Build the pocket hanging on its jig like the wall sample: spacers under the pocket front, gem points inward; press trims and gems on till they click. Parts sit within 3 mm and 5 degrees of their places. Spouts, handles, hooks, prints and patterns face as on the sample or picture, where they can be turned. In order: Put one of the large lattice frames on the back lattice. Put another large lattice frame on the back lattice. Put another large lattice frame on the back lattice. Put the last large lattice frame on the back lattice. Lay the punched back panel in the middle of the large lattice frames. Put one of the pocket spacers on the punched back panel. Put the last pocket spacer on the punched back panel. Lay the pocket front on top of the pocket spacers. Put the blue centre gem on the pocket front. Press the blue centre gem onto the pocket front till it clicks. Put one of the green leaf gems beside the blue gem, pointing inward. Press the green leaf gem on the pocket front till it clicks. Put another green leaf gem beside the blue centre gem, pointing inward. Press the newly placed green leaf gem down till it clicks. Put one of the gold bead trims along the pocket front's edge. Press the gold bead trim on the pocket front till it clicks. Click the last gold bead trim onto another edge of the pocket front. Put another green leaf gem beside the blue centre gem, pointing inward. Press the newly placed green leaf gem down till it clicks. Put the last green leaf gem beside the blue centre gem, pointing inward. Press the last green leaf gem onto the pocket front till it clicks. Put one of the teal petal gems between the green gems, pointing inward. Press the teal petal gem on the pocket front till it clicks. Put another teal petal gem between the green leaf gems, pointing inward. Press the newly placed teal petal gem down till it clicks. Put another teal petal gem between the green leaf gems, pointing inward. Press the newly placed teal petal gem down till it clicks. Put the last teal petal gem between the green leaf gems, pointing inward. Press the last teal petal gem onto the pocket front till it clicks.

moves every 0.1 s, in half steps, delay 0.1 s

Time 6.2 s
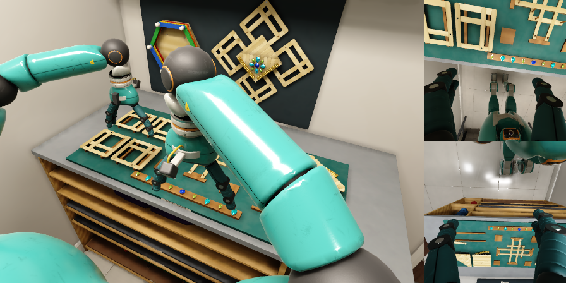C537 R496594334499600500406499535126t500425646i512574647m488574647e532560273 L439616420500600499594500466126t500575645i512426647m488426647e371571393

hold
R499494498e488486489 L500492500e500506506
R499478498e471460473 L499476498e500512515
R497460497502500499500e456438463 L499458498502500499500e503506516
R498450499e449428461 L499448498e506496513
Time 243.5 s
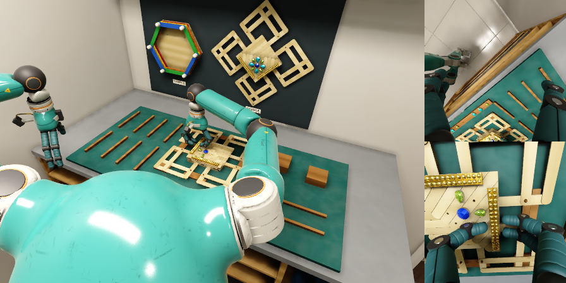C537 R489667461500600497409501541022t500479629i512519631m488519630e541613409 L382631410500600500468500595126t500588638i512414639m488413639e333576354

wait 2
R500490500
R498480496t500504500i500496500m500496500
R486474489t500504499i500498499m500498499
R472474478t500503500i500497500m500497500
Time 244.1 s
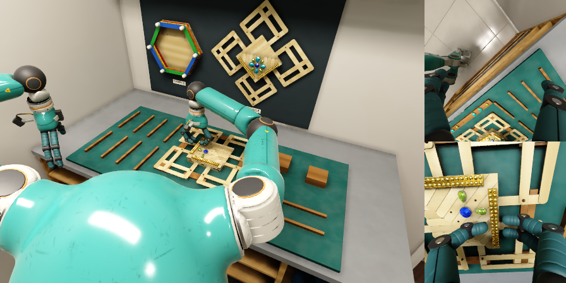C537 R489664460500600498409501541020t500481630i512518631m488518630e541612409 L382631410500600500468500595126t500588638i512414639m488413639e333576354

R447484459t500503499i500498499m500498499
R425496443t500505497i500495498m500496498
R414500433t500500499i500499500m500499500
R413500431499498498500t500503498i500496499m500497499
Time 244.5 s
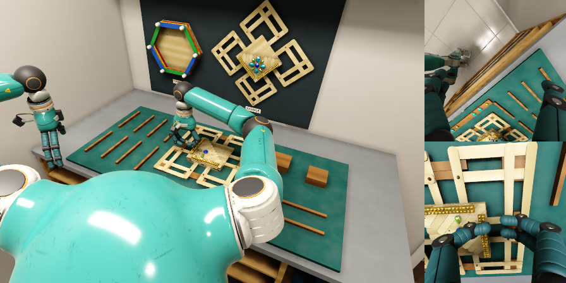C537 R476661451500600498409501541012t500486628i512514629m488515629e538611410 L382631410500600500468500595126t500588638i512414639m488413639e333576354

R413502431t500498502i500502501m500501502
R411502432500498500500e445504502
R411502432i500502501e443498501
R412500434
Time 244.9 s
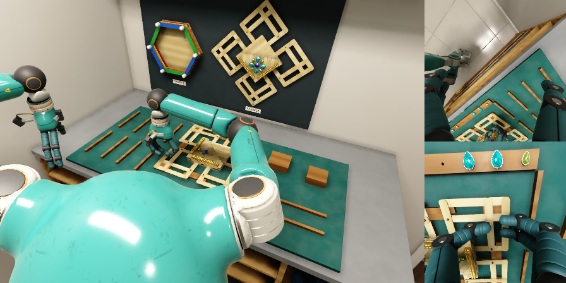C537 R459662438501600498408502540013t500485629i512514630m488515630e527613410 L382631410500600500468500595126t500588638i512414639m488413639e333576354

R417502436
R423502442500498500500
R442516455
R460528468
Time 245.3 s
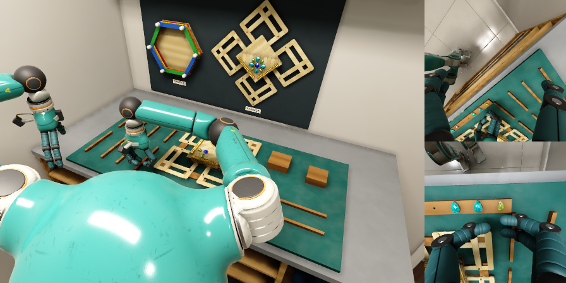C537 R439662422501600499408502539014t500484629i512515630m488515631e513613410 L382631410500600500468500595126t500588638i512414639m488413639e333576354

R480530486
R494524496
R499514498
hold
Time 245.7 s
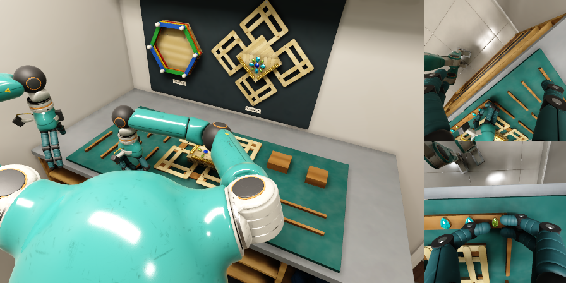C537 R435668419501600499408502539014t500484629i512515630m488515631e508616408 L382631410500600500468500595126t500588638i512414639m488413639e333576354

hold
hold
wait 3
R503506505
R507514510
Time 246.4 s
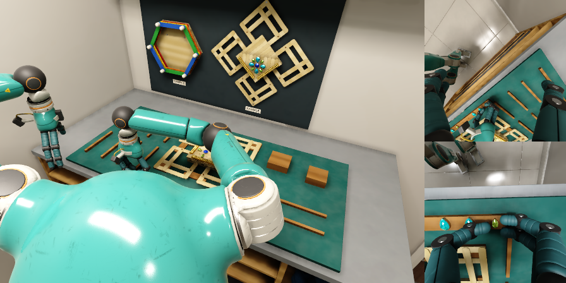C537 R435668419501600499408501539014t500484629i512515630m488515631e508617408 L382631410500600500468500595126t500588638i512414639m488413639e333576354

R506518508
R502516504
R500510500
hold
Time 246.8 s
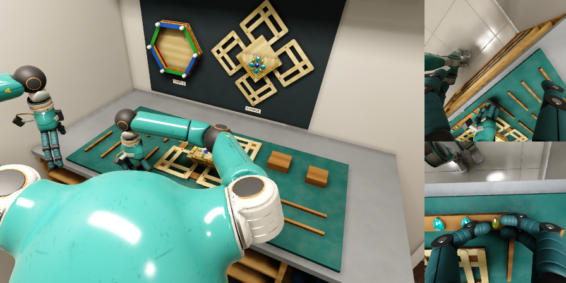C537 R436671421501600498408501539014t500484629i512515630m488515631e509618408 L382631410500600500468500595126t500588638i512414639m488413639e333576354

hold
Rt500505500i500496500m500496500
Rm500495500
Rt500505500i500495500m500495500
Rt500504500i500495500m500495500
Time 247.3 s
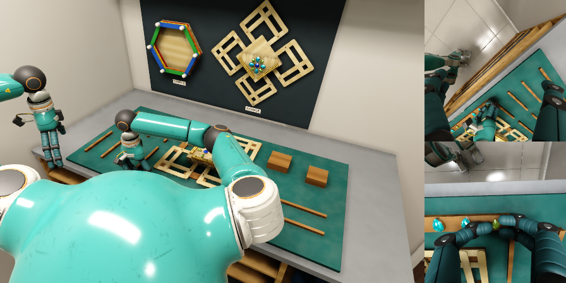C537 R436671421501600499408501539007t500488629i512512630m488512631e509619408 L382631410500600500468500595126t500588638i512414639m488413639e333576354

Ri500495500m500495500
Rt500499500i500499500m500499500
Rt500501498m500499498
Ri500500499
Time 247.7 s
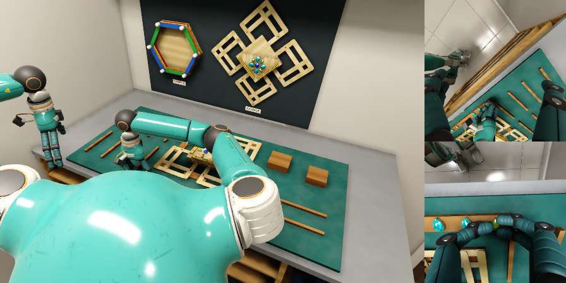C537 R436671421501600499408501539004t500488630i512510631m488510632e509619408 L382631410500600500468500595126t500588638i512414639m488413639e333576354

Rt500503498i500498499m500498499
hold
Rt500502499
hold
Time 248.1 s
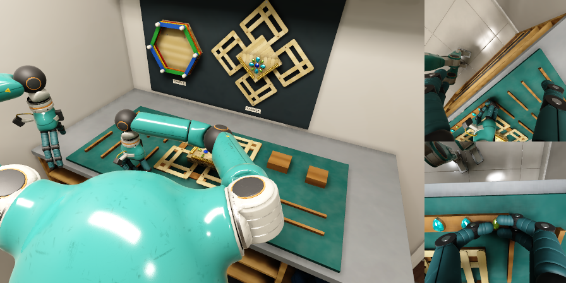C537 R436671421501600499408501539004t500489629i512510631m488510631e509619408 L382631410500600500468500595126t500588638i512414639m488413639e333576354

hold
R500496500
R500488500
R500478500
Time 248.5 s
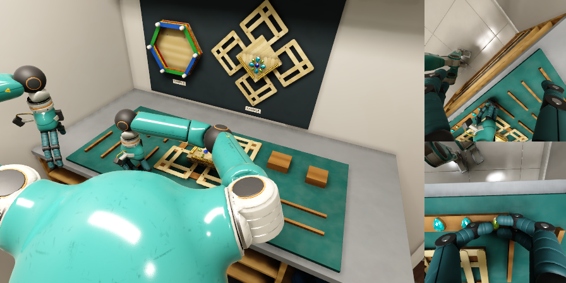C537 R436671421501600498408501539004t500489629i512510631m488510631e509619408 L382631410500600500468500595126t500588638i512414639m488413639e333576354

R501470502501500502500
R510454506
R527444514
R560462531
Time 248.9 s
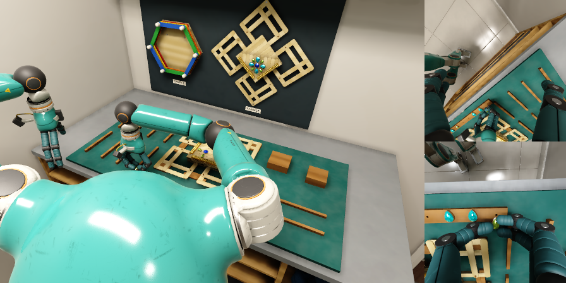C537 R438662422500600499408500539004t500489629i512510631m488510631e510615409 L382631410500600500468500595126t500588638i512414639m488413639e333576354

R588486548
R602498559e587494504
R605500560499498498500e585490501
R604500558
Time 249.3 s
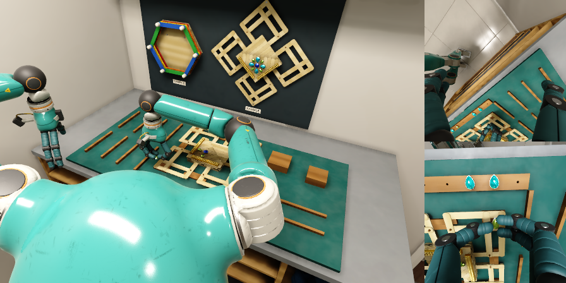C537 R454659431500600499408500539004t500489629i512510631m488510631e525613410 L382631410500600500468500595126t500588638i512414639m488413639e333576354

R603502556
R604498558
R604500558
R602500559
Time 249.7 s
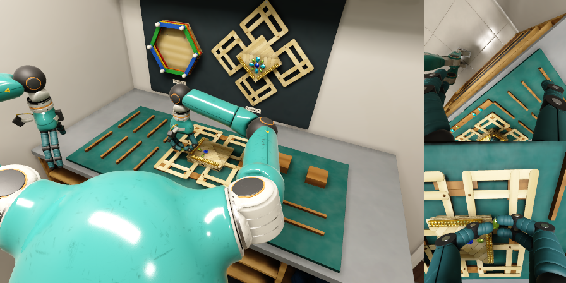C537 R480659445501600498408501538004t500489629i512510631m488510631e541612409 L382631410500600500468500595126t500588638i512414639m488413639e333576354

R596500555
R580510545
R559520534
R532524520
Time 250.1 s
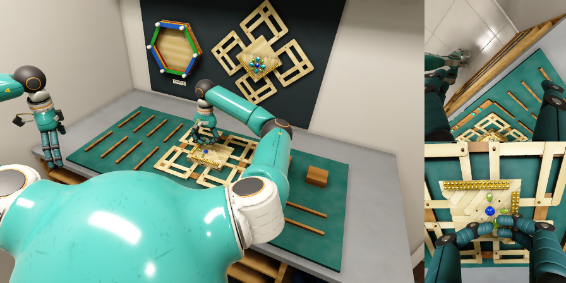C537 R499661456501600498408502538004t500489629i512510631m488510631e552611406 L382631410500600500468500595126t500588638i512414639m488413639e333576354

R510524506
R500516500502500499500
hold
hold
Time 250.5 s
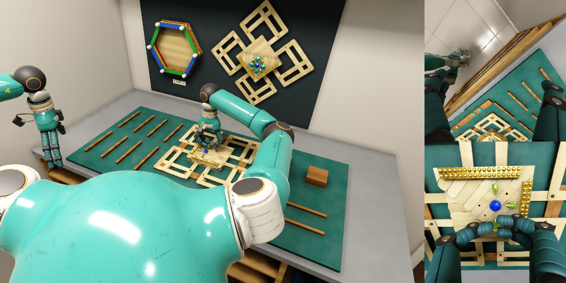C537 R501665457501600498408502538004t500489629i512510631m488510631e553613405 L382631410500600500468500595126t500588638i512414639m488413639e333576354

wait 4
R500500500
R500502500498500501500
R500504500
R500504500
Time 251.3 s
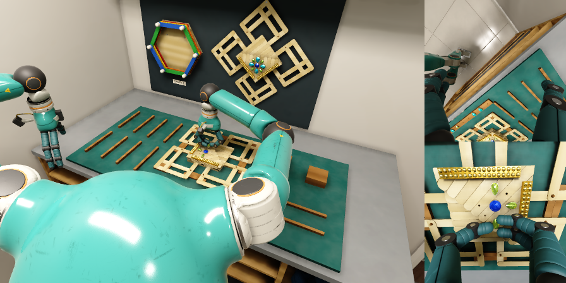C537 R501665457501600498408502538004t500489629i512510631m488510631e553613405 L382631410500600500468500595126t500588638i512414639m488413639e333576354

R501504502
R500504500
R500504500
hold
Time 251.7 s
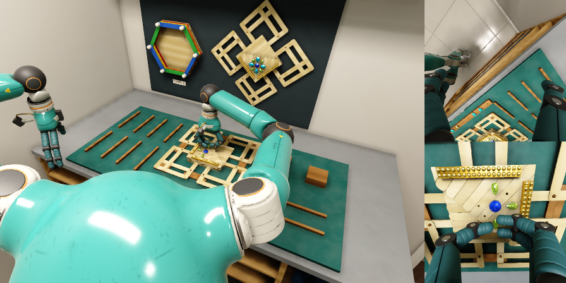C537 R501666457501600498408502538004t500489629i512510631m488510631e553613405 L382631410500600500468500595126t500588638i512414639m488413639e333576354

R500504500
hold
R500504500
R500504500
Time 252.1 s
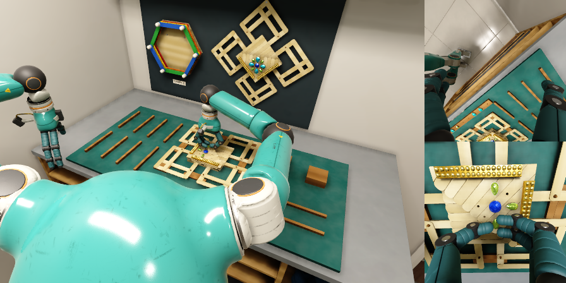C537 R501667457501600498408502538004t500489629i512510631m488510631e553614405 L382631410500600500468500595126t500588638i512414639m488413639e333576354

R500506500
R500506500t500502500i500497498e502494499
hold
R500500500
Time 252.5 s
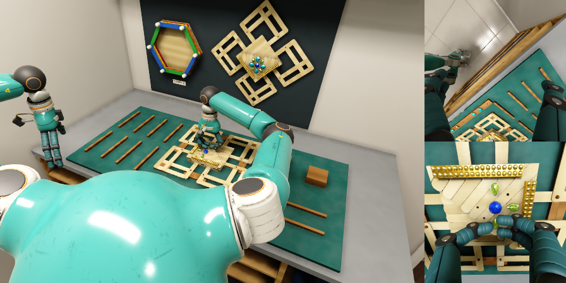C537 R501668457501600498408502538004t500488630i512510631m488510631e553614405 L382631410500600500468500595126t500588638i512414639m488413639e333576354

hold
hold
Rt500502499i500498499
Rt500501500i500499500m500499500
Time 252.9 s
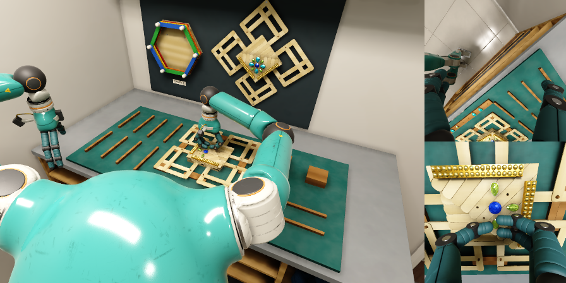C537 R501668457501600498408502538004t500488630i512509630m488509631e553613405 L382631410500600500468500595126t500588638i512414639m488413639e333576354

Rt500499500i500501500m500501500
Rt500497500i500502500m500503500
Rt500496500i500504500m500504500
Rm500504500
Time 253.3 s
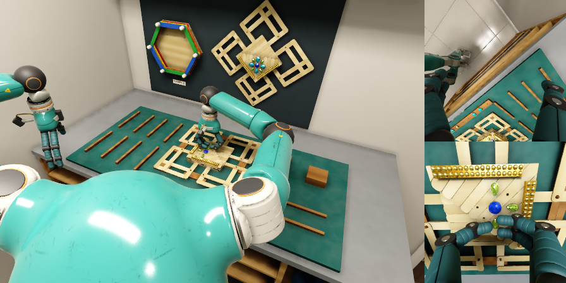C537 R501668457501600498408502538007t500487630i512510630m488511631e553613405 L382631410500600500468500595126t500588638i512414639m488413639e333576354

Rt500498499i500503500
Rt500500499
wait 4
R500498500
R500494500
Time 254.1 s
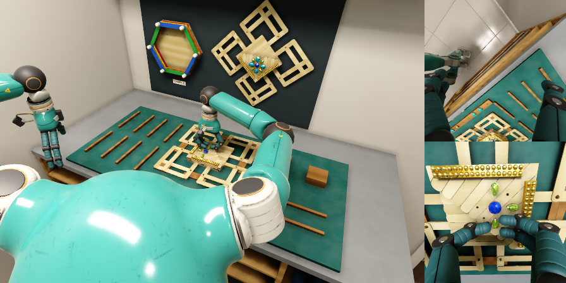C537 R501668457501600498408502538012t500485629i512514630m488514631e553613405 L382631410500600500468500595126t500588638i512414639m488413639e333576354

R500492500
R498492501502500504500
R495494503504500507500
R493496504504500509500
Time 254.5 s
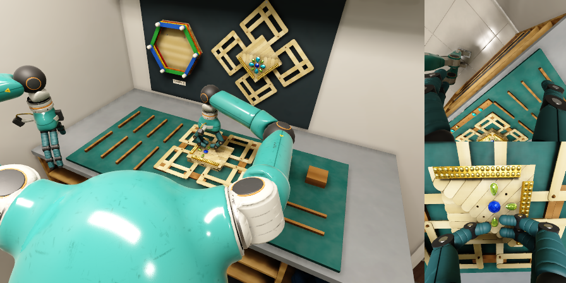C537 R501666457500600498408500538012t500485629i512514630m488514631e553613405 L382631410500600500468500595126t500588638i512414639m488413639e333576354

R493496504504500509500
R492498502503500510500
R490500503503500510500
R491502504504500509500
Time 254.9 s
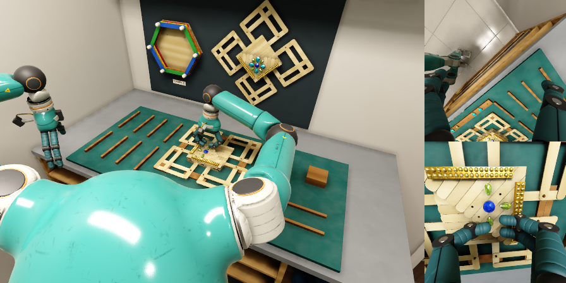C537 R499666458492600501408492538012t500485629i512514630m488514631e555614404 L382631410500600500468500595126t500588638i512414639m488413639e333576354

R495506503504500507500
R498510501
R498512501
R498516501
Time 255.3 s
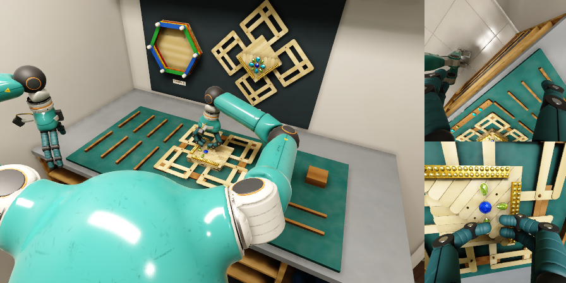C537 R498666459488599503408488538011t500486628i512514630m488514631e557615403 L382631410500600500468500595126t500588638i512414639m488413639e333576354

R498520501
R497522499t500498503
R497524499
R496528502t500497505
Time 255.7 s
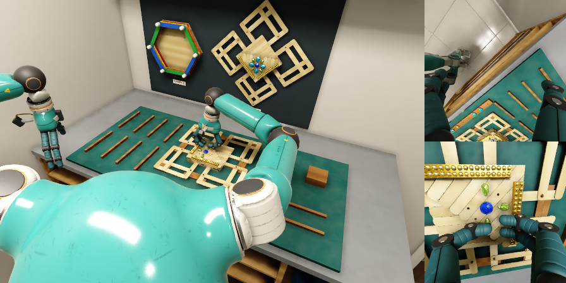C537 R498667459488599504408488538010t500487626i512514630m488514631e557616403 L382631410500600500468500595126t500588638i512414639m488413639e333576354

R496532502t500496506
R496534502t500496508
R495538503t500495509
R500502504500500500500t500494510
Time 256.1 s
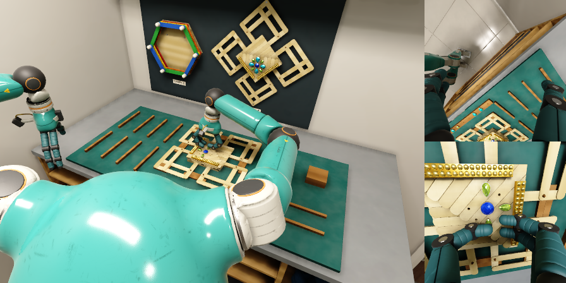C537 R499668459488599504408488538009t500488624i512514630m488514631e557616403 L382631409500600500468500595126t500588638i512414639m488413639e333576354

Rt500493511
Rt500492510
R501512502t500493508
Rt500493507 L501500502
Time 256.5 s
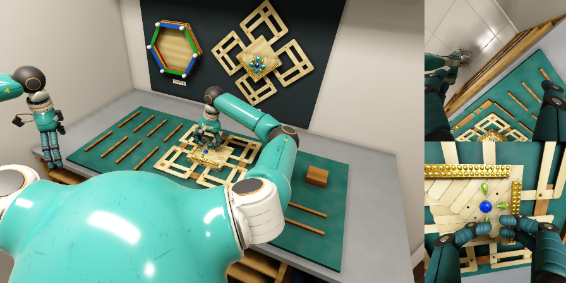C537 R498666459488599504408488538011t500486630i512514630m488514631e557615403 L382631410500600500468500595126t500588638i512414639m488413639e333576354

R501516502
R501512502
R503504501t500492505
R503490496t500491504i500502500m500502499
R501472488497500499500t500491503
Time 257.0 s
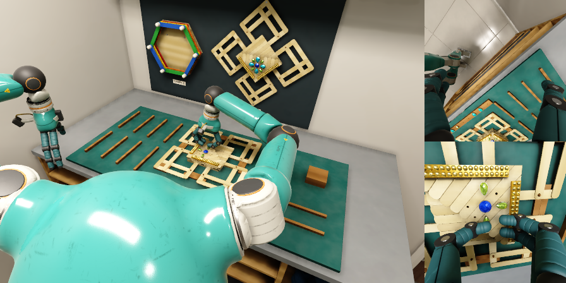C537 R498666459488599504408488538011t500485632i512514630m488514631e557615403 L382631410500600500468500595126t500588638i512414639m488413639e333576354

R495466462499500498500t500496500
R492480428498500496500t500504496
R488498403497500495500t500506495
R486502395496500493500
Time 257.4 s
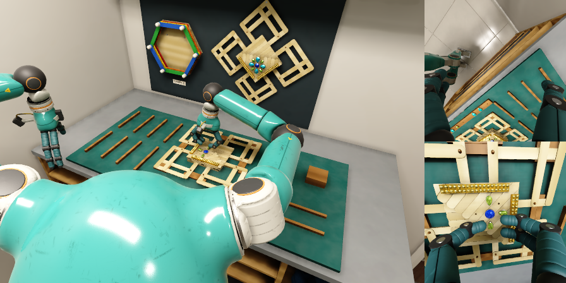C537 R497660451490599503408490538021t500478634i512516630m488516630e560613402 L382631410500600500468500595126t500588638i512414639m488413639e333576354

R487500393495500494500e522500487
R486500393495500494500e517498489
R487502393494500492500
R486504393494500492500
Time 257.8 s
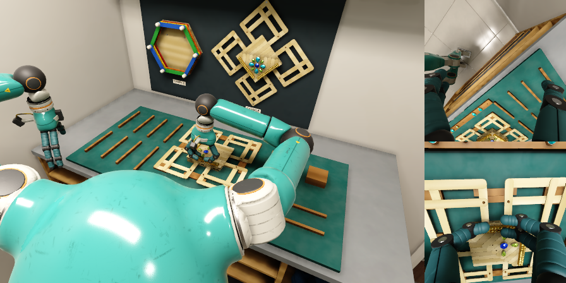C537 R494660428495600502408495539016t500483630i512516630m488516630e566614399 L382631410500600500468500595126t500588638i512414639m488413639e333576354

R486502395495500494500
R487502402497500495500e496482506
R489510419e496480506
R491522442496502497500e495502504
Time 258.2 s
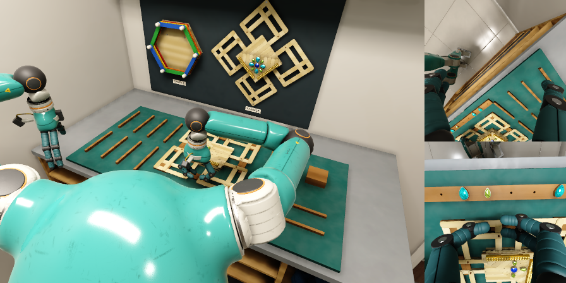C537 R492660405500600500408500539016t500483630i512516630m488516630e566614399 L382631410500600500468500595126t500588638i512414639m488413639e333576354

R497530466
R500528487
R499518498
hold
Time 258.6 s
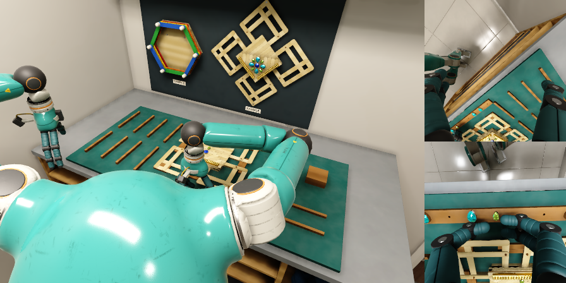C537 R491665396501600499408501540016t500483630i512516630m488516630e565615399 L382631410500600500468500595126t500588638i512414639m488413639e333576354

hold
hold
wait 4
R499506498
R498512496500498500500
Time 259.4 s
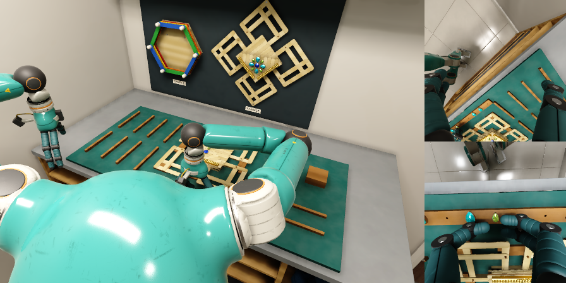C537 R491666396501600498408501539016t500483630i512516630m488516630e565616399 L382631410500600500468500595126t500588638i512414639m488413639e333576354

R497518495503498501500
R498520496
R499516498
R499512498
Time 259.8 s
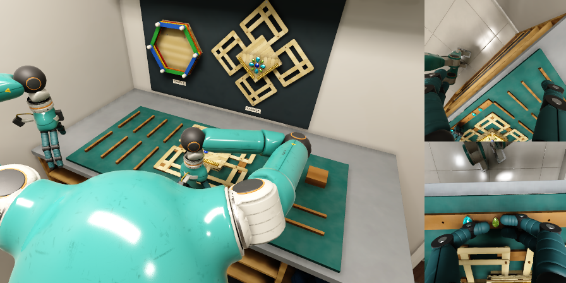C537 R490669396500600499408501539016t500483630i512516630m488516630e565618398 L382631410500600500468500595126t500588638i512414639m488413639e333576354

R500508500
hold
hold
Rt500503499i500496500m500496500
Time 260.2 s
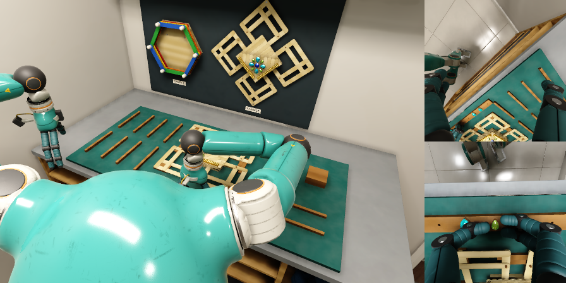C537 R490671396500600499408501539015t500483630i512516630m488516630e565619398 L382631410500600500468500595126t500588638i512414639m488413639e333576354

Rt500504500i500495500
Rt500504500m500495500
Rt500504500i500495500m500495500
Rt500504500i500495500m500495500
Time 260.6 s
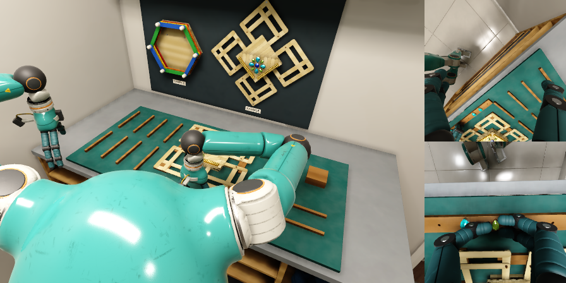C537 R490672396500600499408501539007t500487630i512511631m488512630e565619398 L382631410500600500468500595126t500588638i512414639m488413639e333576354

Ri500495500m500495500
Rt500499500i500499500m500499500
Rt500501498i500499498m500499498
Ri500499498m500499498
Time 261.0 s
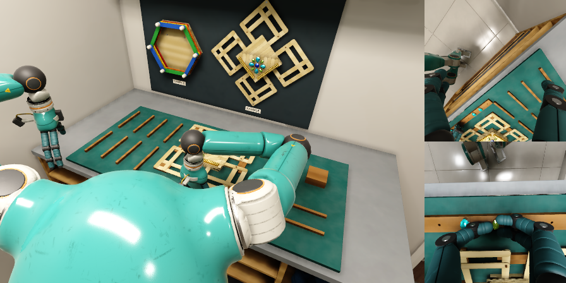C537 R490671396500600500408500539005t500488630i512509631m488510631e565619398 L382631410500600500468500595126t500588638i512414639m488413639e333576354

Rt500503499i500498499m500498499
hold
hold
R499496498
R499488498
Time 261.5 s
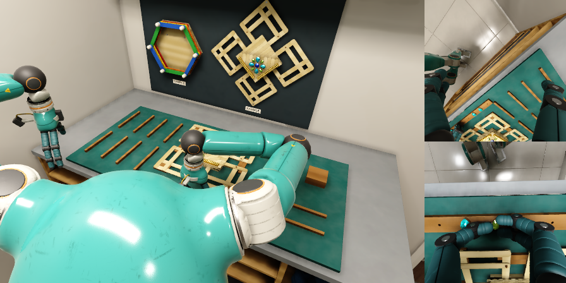C537 R490671396500600500408501539004t500488630i512509631m488510631e565619398 L382631410500600500468500595126t500588638i512414639m488413639e333576354

R500480500500502500500
R501472502500506500500
R502456508500522500500
R505446520500538500500
